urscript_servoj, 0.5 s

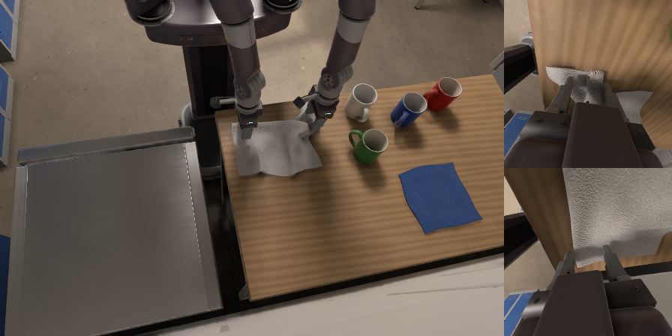R joints -35 43 17 103 -1 17 -53, 369 29 70, 0 -1 -100, 100 0 0, 55. L joints 13 35 26 111 17 9 60, 375 254 67, 1 -5 -100, 100 0 1, 55. Torso joints 804. Camera 875 -118 987, -37 14 -92, 20 98 7
servoj([-0.6190, 0.7521, 0.2979, 1.7917, -0.0229, 0.3022, -0.9337]) # right
rq_move(105) # right
servoj([0.2337, 0.6040, 0.4612, 1.9308, 0.2978, 0.1540, 1.0458]) # left
rq_move(107) # left
set_torso([0.804])

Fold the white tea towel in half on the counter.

servoj([-0.4958, 0.7699, 0.2131, 1.6669, 0.0023, 0.5038, -1.0728]) # right
servoj([0.1382, 0.6742, 0.2628, 1.8423, -0.0298, 0.3622, 1.4538]) # left
